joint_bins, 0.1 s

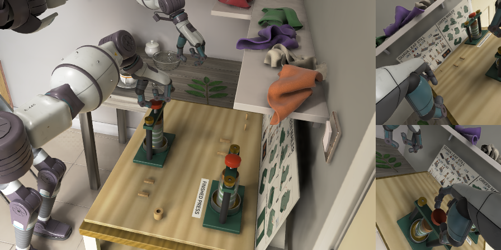R joints 104 38 -80 124 53 -78 60, 624 30 213, -1 1 -100, 89 45 0, 15, tips 7 34 134, 41 82 136, 8 56 87. L joints 121 77 -96 118 73 -54 28, 671 345 231, 1 -1 -100, -95 32 -1, 21, tips 25 -29 133, 25 -87 135, 9 -55 92. Torso joints 454. Base. Camera 936 -907 841, -16 80 -58, 97 24 6

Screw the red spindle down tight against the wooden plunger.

128 128 128 128 128 128 128 7 130 128 128 126 129 128 128 128 128 128 128 128 128 128 128 128 44 128 128 128 128 128 128 128 128 128 128 128 128 128
